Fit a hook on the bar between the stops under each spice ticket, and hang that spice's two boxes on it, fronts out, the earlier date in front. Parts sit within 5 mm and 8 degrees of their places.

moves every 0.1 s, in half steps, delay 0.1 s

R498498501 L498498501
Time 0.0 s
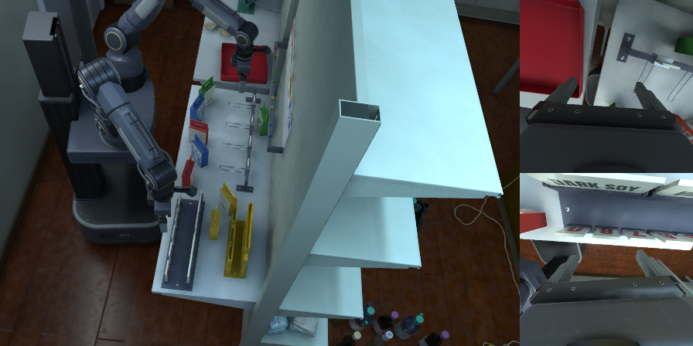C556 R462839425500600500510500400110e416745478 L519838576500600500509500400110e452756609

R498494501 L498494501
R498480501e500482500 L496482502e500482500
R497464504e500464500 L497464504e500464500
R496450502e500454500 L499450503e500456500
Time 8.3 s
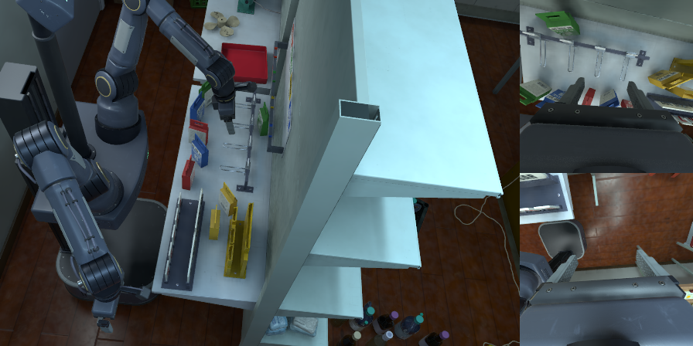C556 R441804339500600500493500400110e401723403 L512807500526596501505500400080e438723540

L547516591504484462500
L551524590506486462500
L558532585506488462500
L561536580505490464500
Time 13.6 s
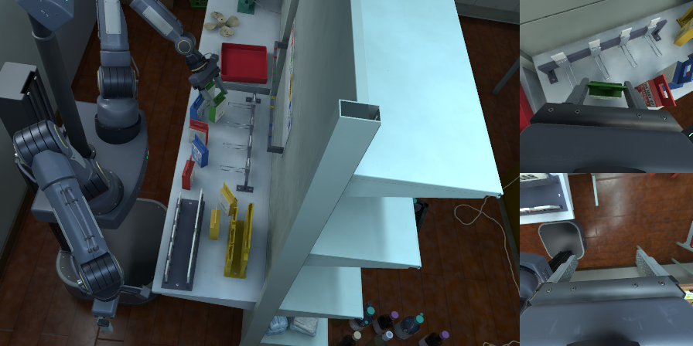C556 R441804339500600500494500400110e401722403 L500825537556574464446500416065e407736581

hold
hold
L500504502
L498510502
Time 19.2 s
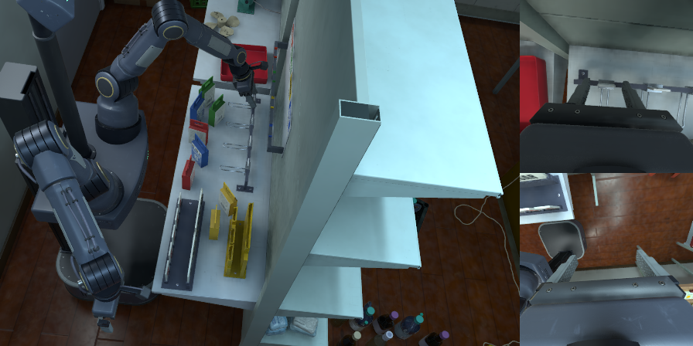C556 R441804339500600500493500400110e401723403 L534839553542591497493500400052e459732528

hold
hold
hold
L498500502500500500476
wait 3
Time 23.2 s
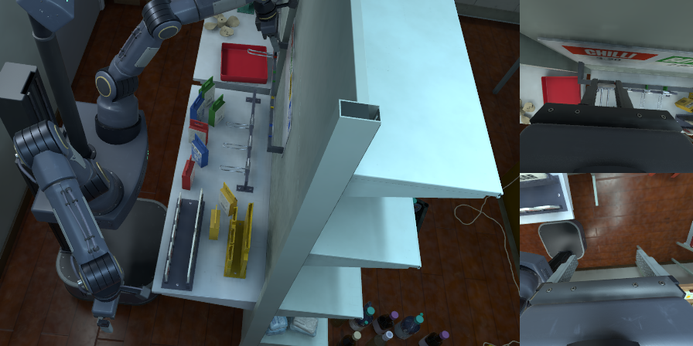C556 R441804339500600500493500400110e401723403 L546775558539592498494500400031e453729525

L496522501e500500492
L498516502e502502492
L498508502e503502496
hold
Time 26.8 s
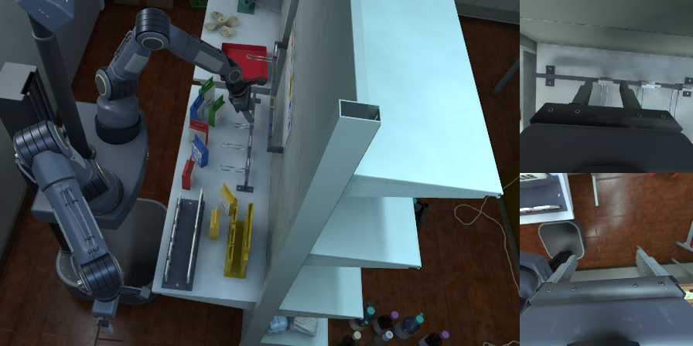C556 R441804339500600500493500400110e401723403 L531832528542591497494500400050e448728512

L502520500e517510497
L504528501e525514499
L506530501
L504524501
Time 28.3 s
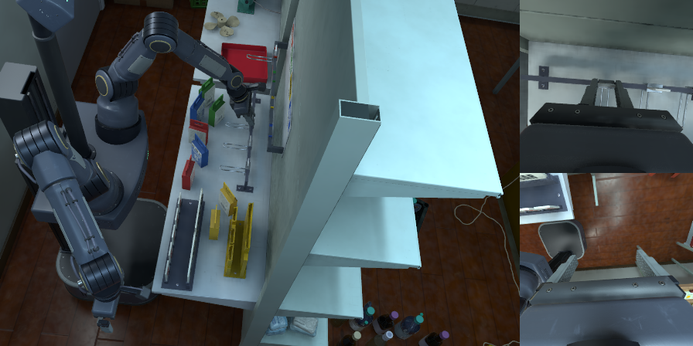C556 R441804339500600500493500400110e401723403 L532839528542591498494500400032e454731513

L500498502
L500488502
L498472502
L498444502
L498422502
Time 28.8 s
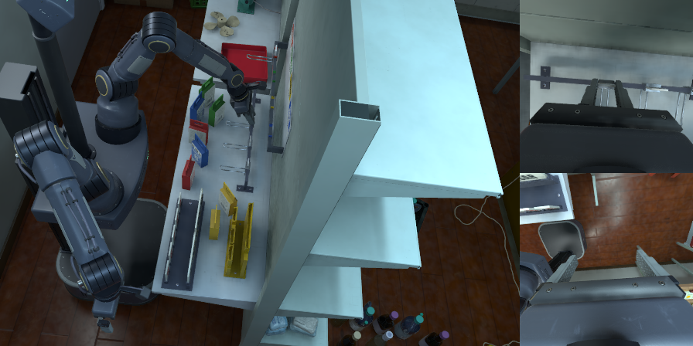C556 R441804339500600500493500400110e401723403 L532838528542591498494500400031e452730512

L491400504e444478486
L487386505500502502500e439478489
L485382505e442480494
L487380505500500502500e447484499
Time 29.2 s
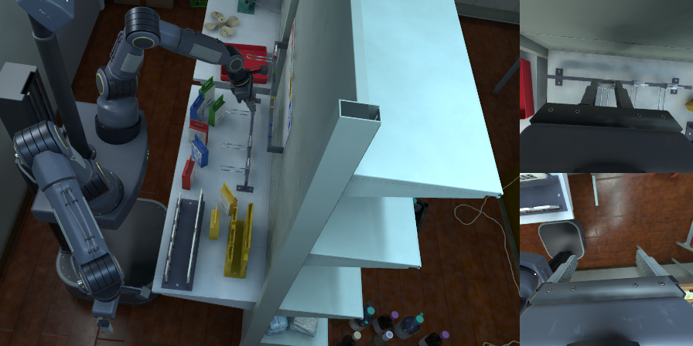C556 R441804339500600500493500400110e401723403 L531816528542591497493500400031e440726510

L491378506e458488504
L496376507500500502500e472492507
L513382507e499498504
L532388505502500502500
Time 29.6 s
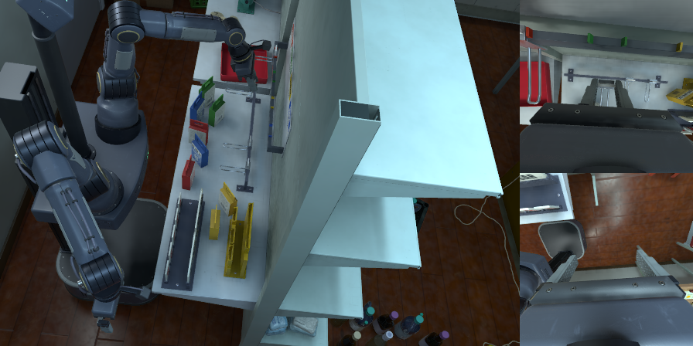C556 R441804339500600500493500400110e401723403 L529794529541591497493500400031e431723510

L553418503
L561454500500500502500
L551480500
L533496501
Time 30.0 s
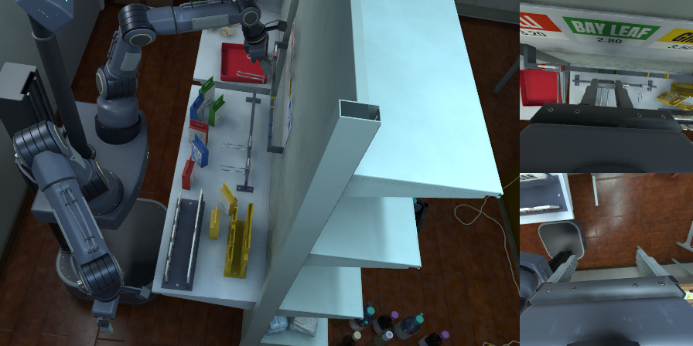C556 R441804339500600500493500400110e401723403 L539773530539592497493500400031e441725511

L514502501
hold
L500500502
hold
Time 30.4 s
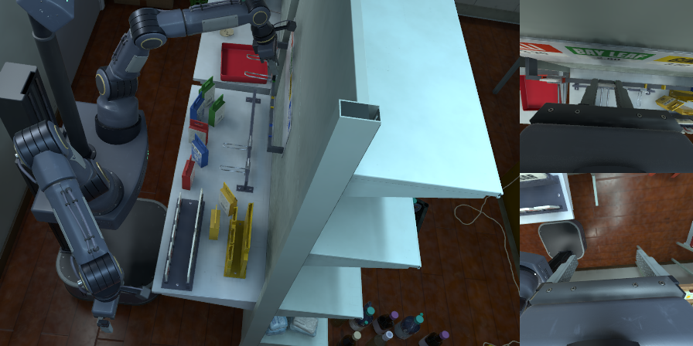C556 R441804339500600500493500400110e401723403 L544773529539592497493500400031e445727511

hold
L498498502
hold
L500504502500498500500
L500512502
L500520502
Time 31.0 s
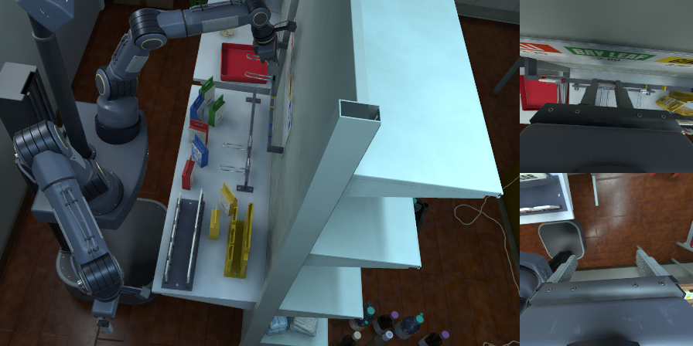C556 R441804339500600500493500400110e401723403 L544774529539592497494500400031e446727511

L497524504500500498500
L498522502
L498516502
L498508502
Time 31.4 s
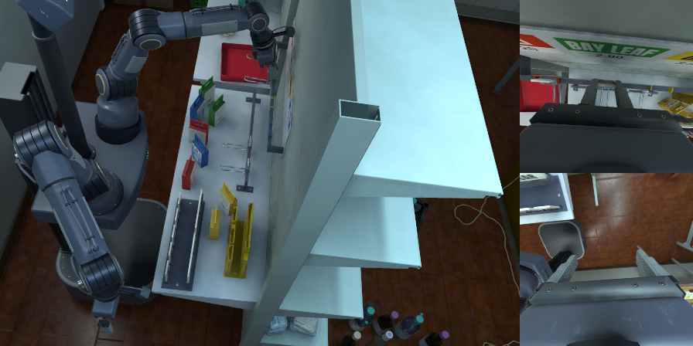C556 R441804339500600500493500400110e401723403 L544779529539592498494500400031e445727510

hold
hold
L497500504498500500519
hold
hold
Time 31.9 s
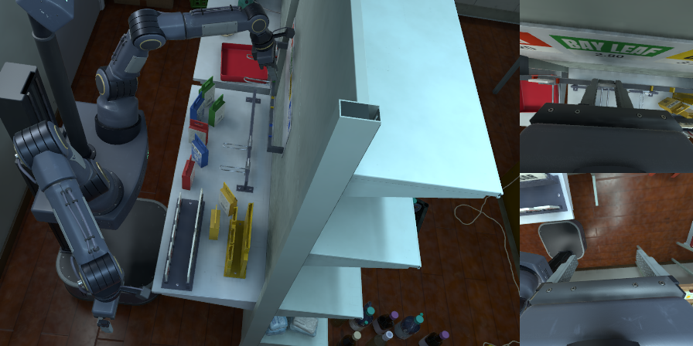C556 R441804339500600500493500400110e401723403 L544779529539592497494500400031e445727510

hold
L498500502
hold
L498492502
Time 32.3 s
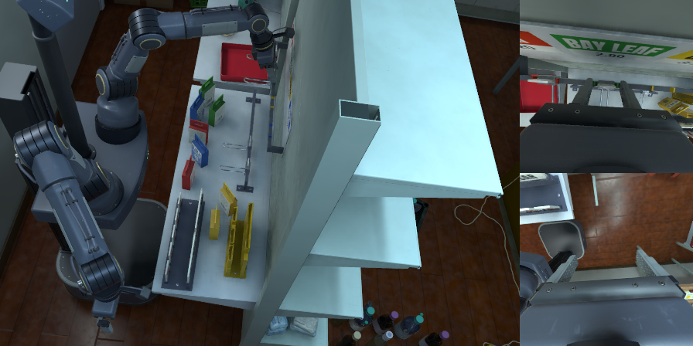C556 R441804339500600500493500400110e401723403 L544779529539592497494499400050e445727510

L495480503
L488466498500498500500e493498494
L480452490500496500500e482496490
L465460472500492498500e465492483
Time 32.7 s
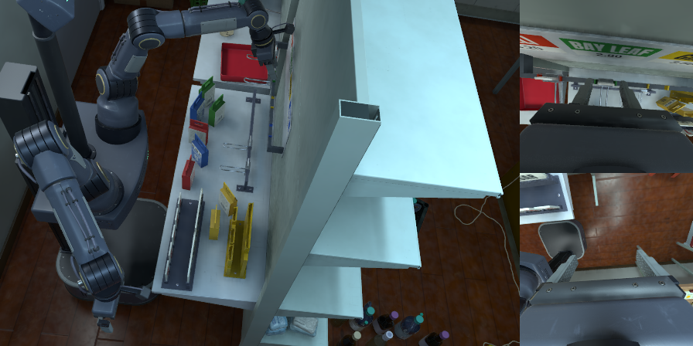C556 R441804339500600500493500400110e401723403 L542774529539592498495499400050e444727510

L452484457500488498500e445490468
L448520444500486498500
L455558442500484498500
L467588450
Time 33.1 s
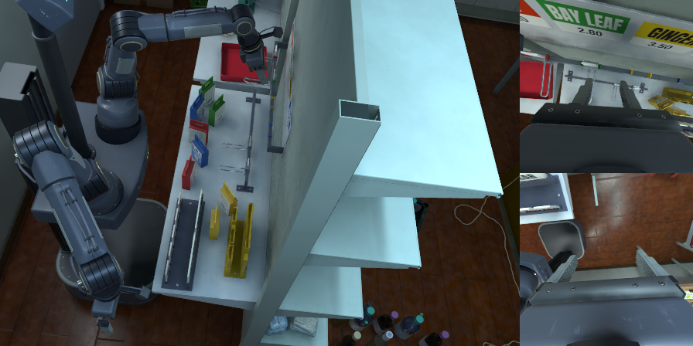C556 R441804339500600500493500400110e401723403 L533774519541591501504500400050e434725504

L479606461
L486616469500502500500e500514469
L491620474500506500500e513514474
L495620476500510498500e524512484
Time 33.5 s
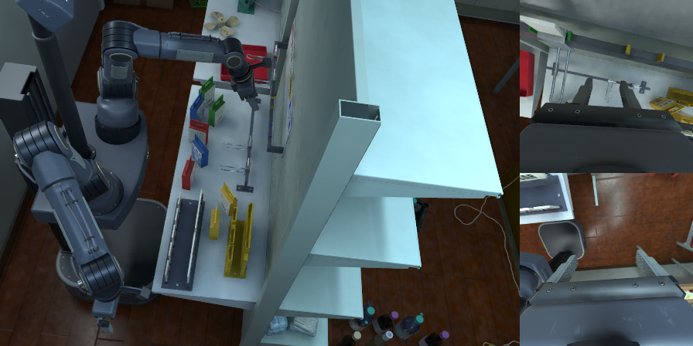C556 R441804339500600500493500400110e401723403 L529797510541591503506500400050e429727496

L496622479498512498500e534512493
L496612481498512500500
L497598483500510500500
L499574487500508500500
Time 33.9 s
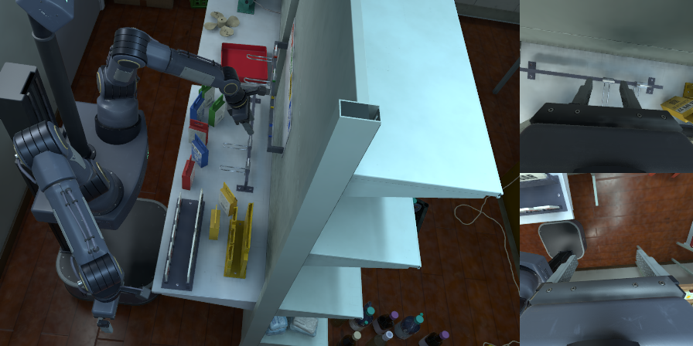C556 R441804339500600500493500400110e401723403 L529823505542591499497500400050e436730493

L497548493498506500500
L496524497498504500500
L498508500
hold
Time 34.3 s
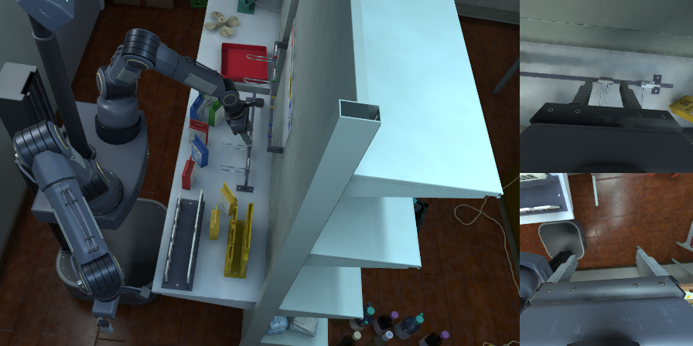C556 R441804339500600500493500400110e401723403 L529832503542591497494500400050e442732495

hold
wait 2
L502510502
L504524503
L505532503
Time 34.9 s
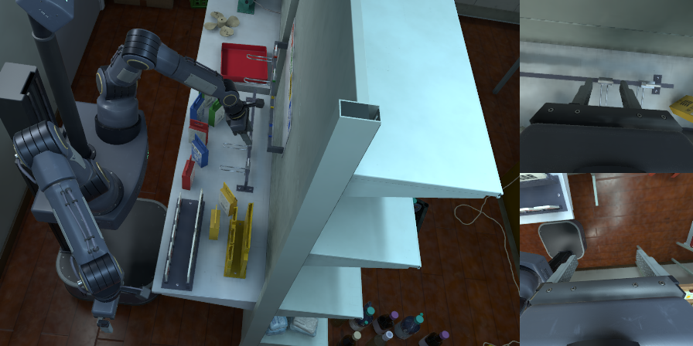C556 R441804339500600500493500400110e401723403 L529833503542591497494500400050e443732495

L504530503
L502518502
hold
hold
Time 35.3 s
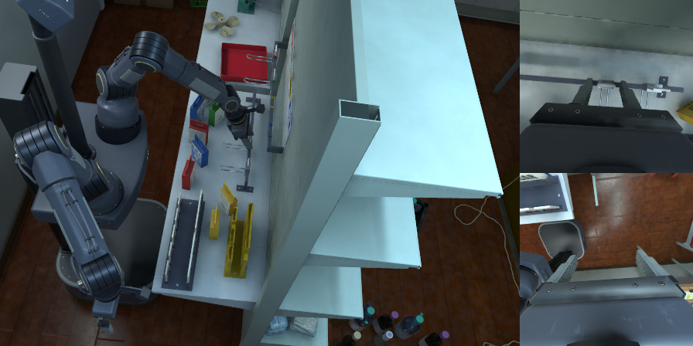C556 R441804339500600500494500400110e401723403 L531839503542591497494500400050e448734495

hold
L498498502500500498476
hold
L498498502500500500500
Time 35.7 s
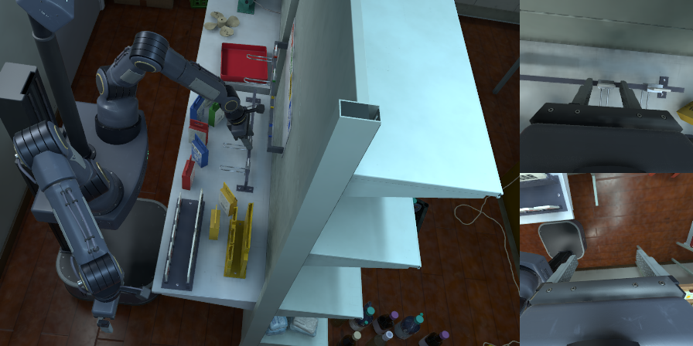C556 R441804339500600500493500400110e401723403 L530839503542590497494500400049e448734495

hold
hold
hold
L500492502
L500480502
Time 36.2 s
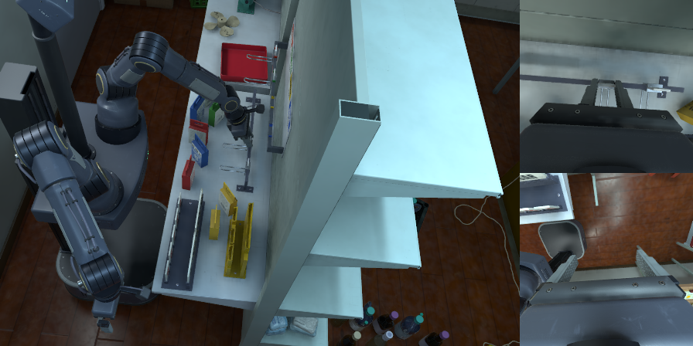C556 R441804339500600500493500400110e401723403 L530839503542591497494500400031e448734495

L498458502
L498434502e461486492
L494410501e449482491
L490394500500500500500e442480496
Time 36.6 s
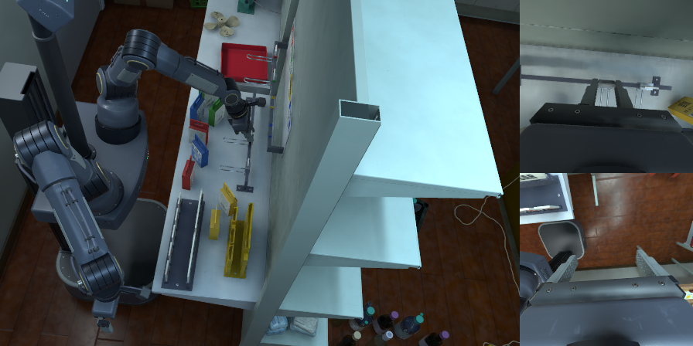C556 R441804339500600500493500400110e401723403 L530829503542591497494500400031e443732494

L488382500e442480504
L485380501500500502500e447482508
L486376499
L490376498502500502500
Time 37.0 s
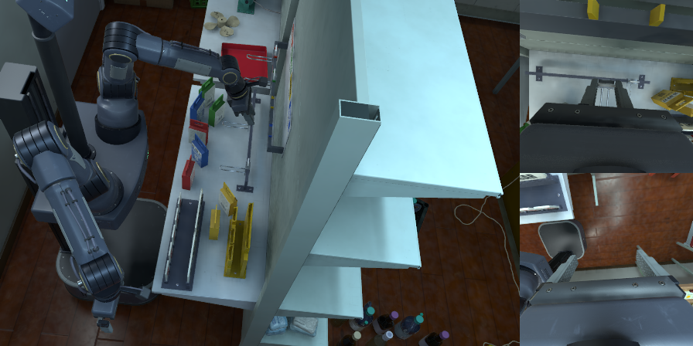C556 R441804339500600500493500400110e401723403 L528804503541591497493500400031e430728495

L503378496502500502500
L521384496499500504500e519502508
L541404498
L560434498500500502500
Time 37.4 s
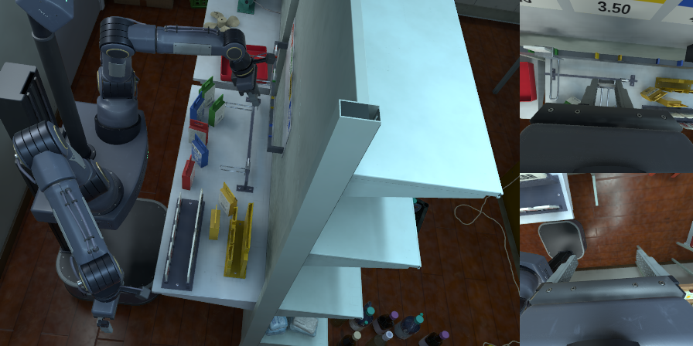C556 R441804339500600500493500400110e401723403 L530778501539592497494500400031e428726498

L558468498
L541490498500500500500
L521502498
L508500502
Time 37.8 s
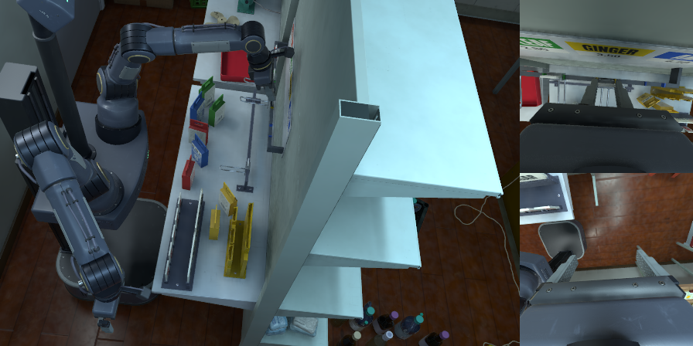C556 R442804339500600500494500400110e401723403 L541772501538592498494500400031e440729498

L502500502
hold
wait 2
L499504504
L501512504
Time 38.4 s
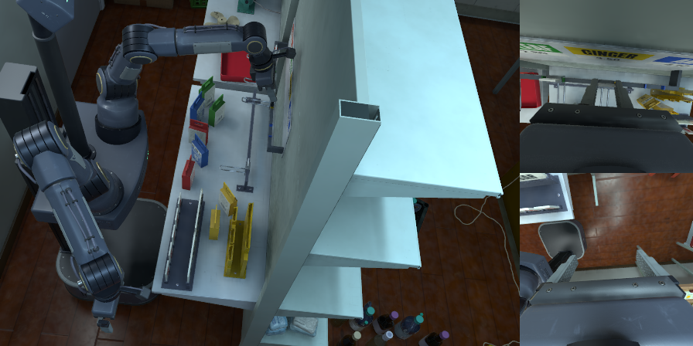C556 R441804339500600500493500400110e401723403 L542773500539592498494500400031e442730498

L499520504
L498524502500500498500
L498522502
L497516504
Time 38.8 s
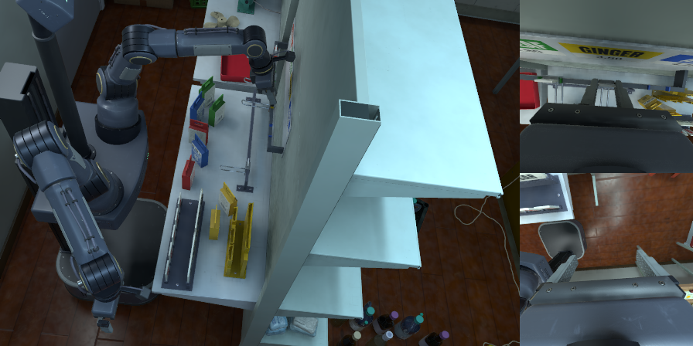C556 R441804339500600500493500400110e401723403 L542777501539592498494500400031e441730497

L497508504
hold
hold
L497500504500500500519
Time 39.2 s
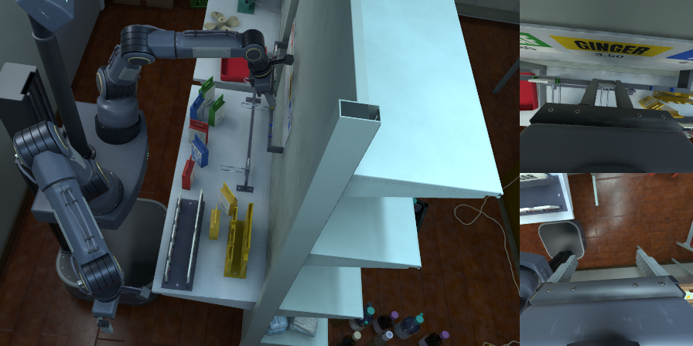C556 R441804339500600500493500400110e401723403 L542779501539592498494500400031e441730497

hold
hold
hold
hold
hold
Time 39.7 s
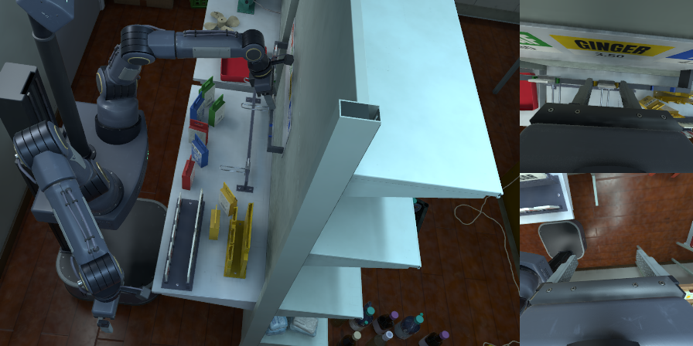C556 R441804339500600500493500400110e401723403 L542779501539592498494500400050e441730497

L498492502
L496480501
L490466498498498500500e496498497
L479452492498494500500e487498493
L468460475500490500500
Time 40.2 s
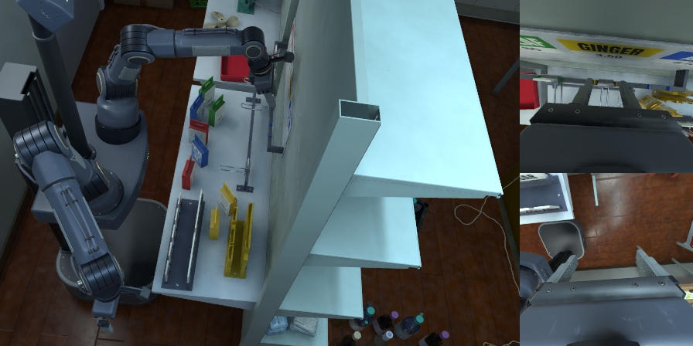C556 R441804339500600500493500400110e401723403 L541775500539592498494500400050e440730497

L456482456500482498500
L454520446500480498500
L459560442500482498500
L469592451500486498500e464522446
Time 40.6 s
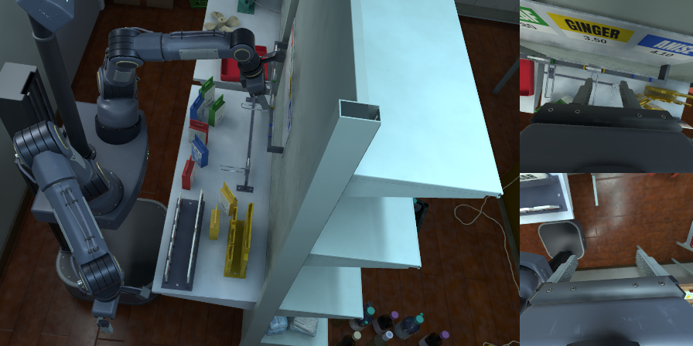C556 R441804339500600500493500400110e401723403 L533772492540592502505500400050e432730491

L479606463e476524450
L485616472498502500500e488522461
L490618480498508500500
L491620484500512498500
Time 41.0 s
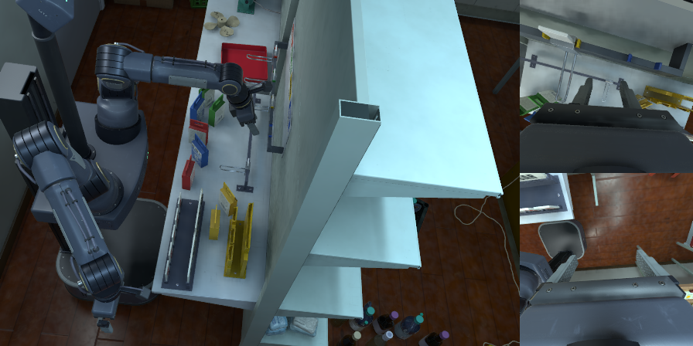C556 R441804339500600500493500400110e401722403 L529791483541591505511500401050e427735481

L492618488500514498500
L494610491500516498500
L495596495500516500500e531512498
L496572497498514500500e529510500
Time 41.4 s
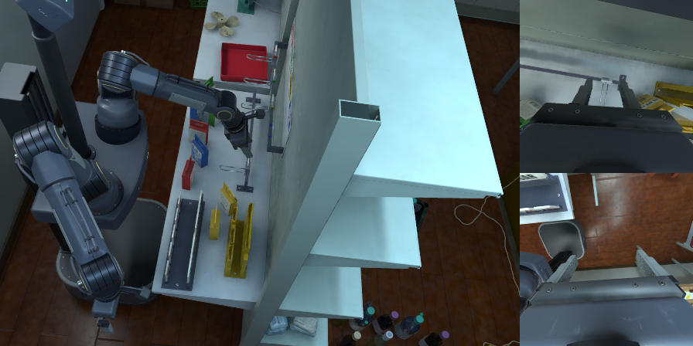C556 R441804339500600500493500400110e401722403 L528820479542591501501500400050e430738478

L498546500498510500500e522504502
L498524502e514500503
L496508501500502500500e504500503
L498500502
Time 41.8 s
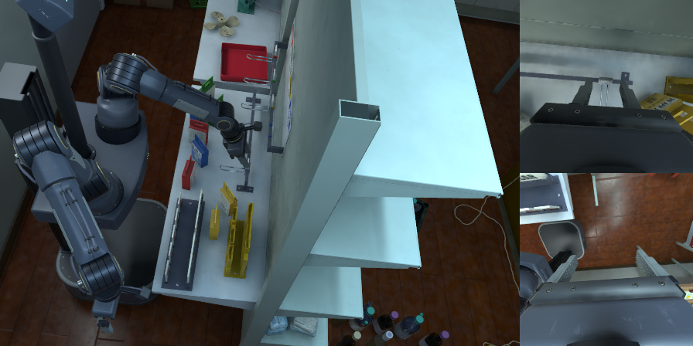C556 R441804339500600500493500400110e401722403 L527832478542591497493500400050e435739478

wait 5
L500498502
hold
hold
hold
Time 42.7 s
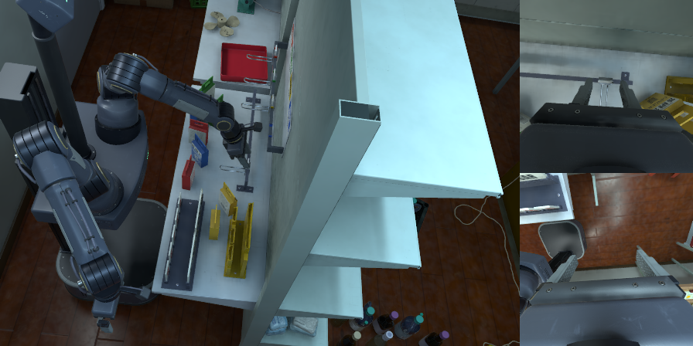C556 R441804339500600500493500400110e401723403 L527832478542591497493500400050e435739479

L502512502
L504526503
L505532503
L504530501
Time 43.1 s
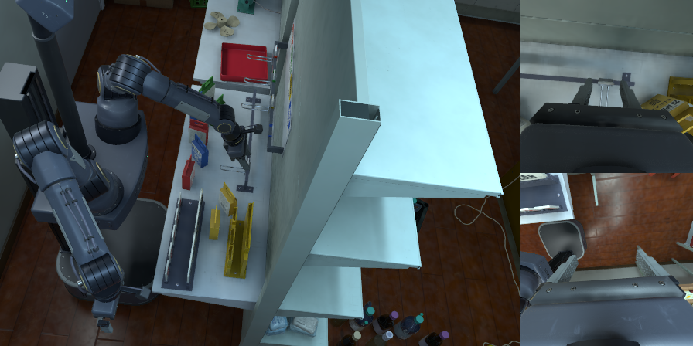C556 R441804339500600500493500400110e401723403 L528836478542591497493500400050e437740478

L502518500
hold
hold
hold
L497498504500500500476
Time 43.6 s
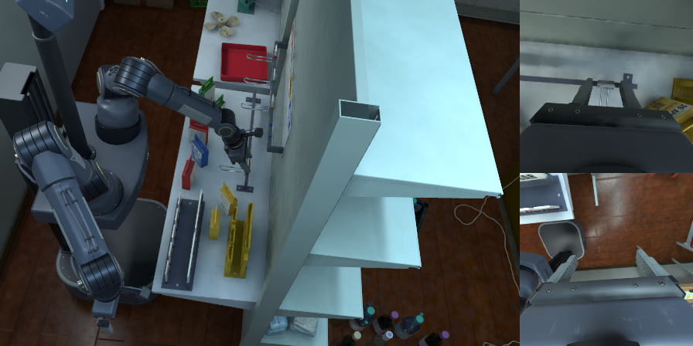C556 R441804339500600500493500400110e401723403 L529839478542591497493500400050e440741478

hold
hold
hold
hold
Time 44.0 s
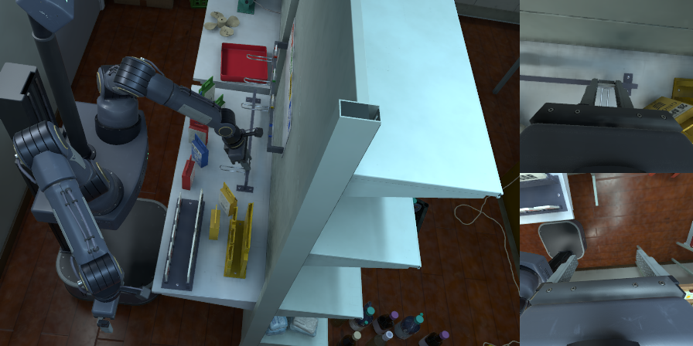C556 R441804339500600500493500400110e401723403 L529839478542591497493500400032e440741478

hold
L498492502
L498480502
L498458502
L498434502
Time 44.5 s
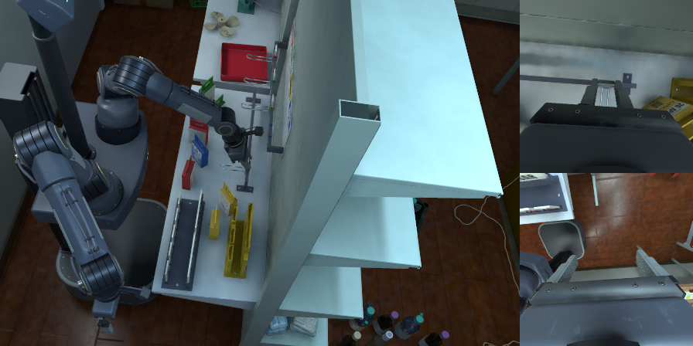C556 R441804339500600500493500400110e401723403 L529837478542591497493500400031e439741478

L494410499
L491392496e453478509
L487382493e453480509
L485378493500500502500e458480514
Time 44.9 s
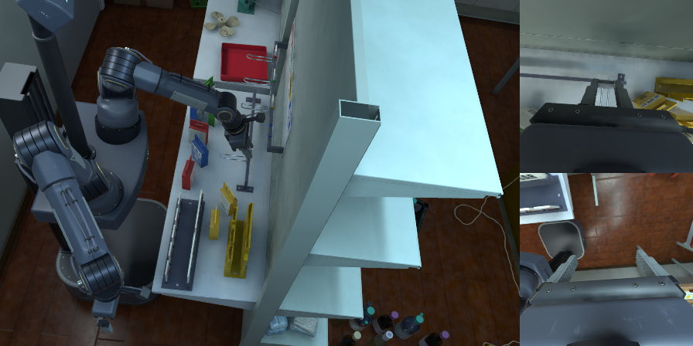C556 R441804339500600500493500400110e401723403 L528817478542591497493500400031e431736480

L487376491e470482518
L489376492e480484518
L502380490502500502500e503490517
L521384488e532498513
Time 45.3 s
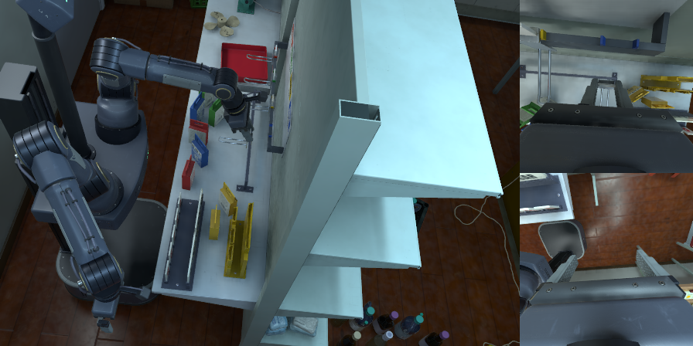C556 R441804339500600500493500400110e401723403 L525790475541591497493500400031e424732484

L543402490499500504500e560508508
L557438491
L558468494
L542490496
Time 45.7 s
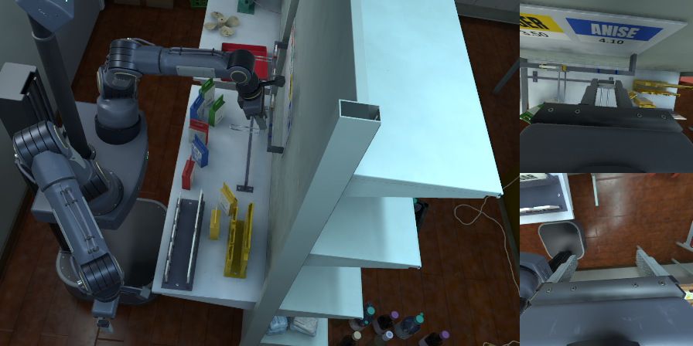C556 R441804339500600500493500400110e401722403 L535773473538592497493500400031e434733486

L523500499
L508500500
L502500502500500500500
hold
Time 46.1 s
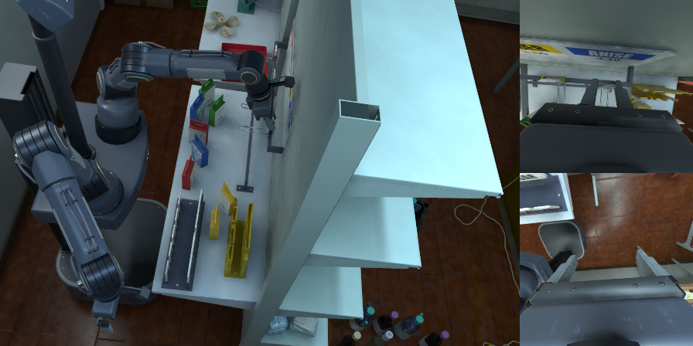C556 R441804339500600500493500400110e401722403 L540773472539592497493500400031e442736486

hold
hold
L497504504
L499512504
L500520502
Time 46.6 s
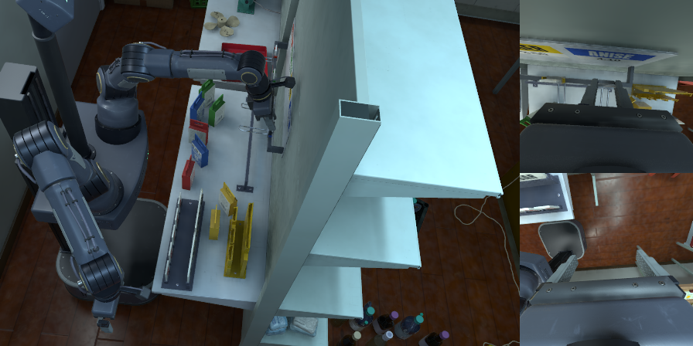C556 R441804339500600500493500400110e401722403 L540773472538592497493500400031e442736486

L498524502
L498522502
L498516502
L497508504
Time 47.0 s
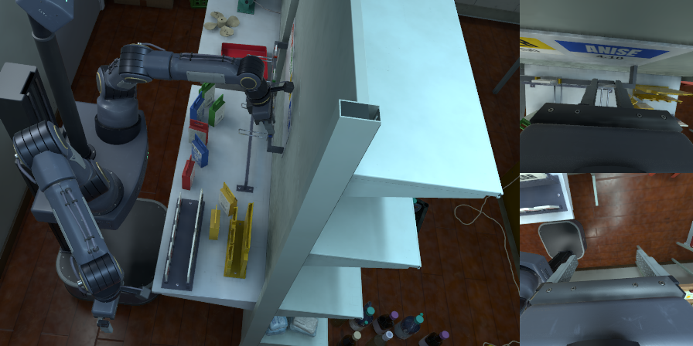C556 R441804339500600500493500400110e401722403 L540778472539592497493500400031e441736485

L497502504
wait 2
L498500502500500500540
L498500502500500500540
L498500502500500500540
L497500504500500500540
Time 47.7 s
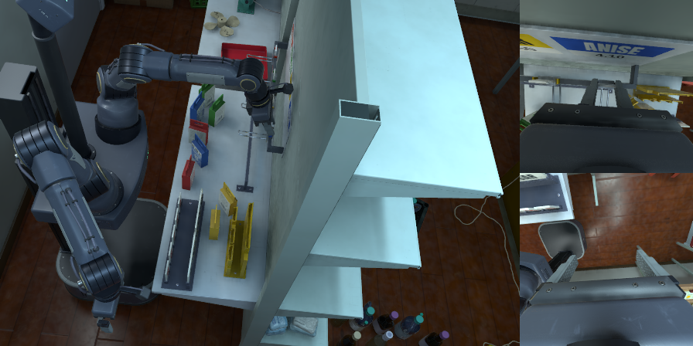C556 R441804339500600500493500400110e401722403 L540779472539592497493500400031e441736485

L497500504500500500540
L499498504500500500529
hold
hold
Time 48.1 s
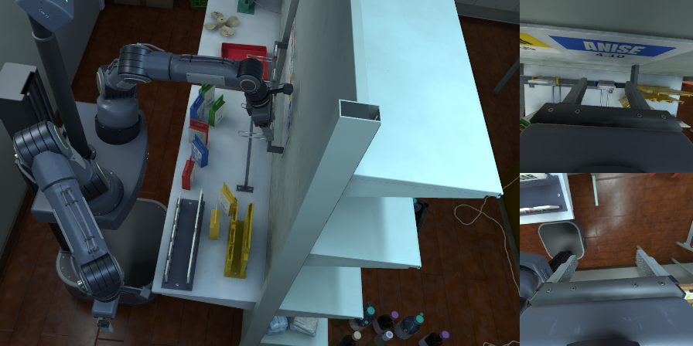C556 R441804339500600500493500400110e401722403 L540779472539592497493500400075e441736485

L495492503
L493480503
L488462508500500502500
L478448516501500504500
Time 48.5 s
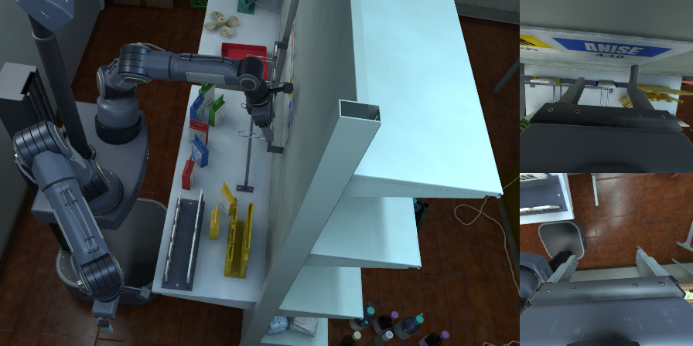C556 R441804339500600500493500400110e401722403 L540778472539592497493500400080e441736486

L462452535500500510500e494486521
L441472557500502518500e482478527
L427502579501506523500
L423536586501508523500
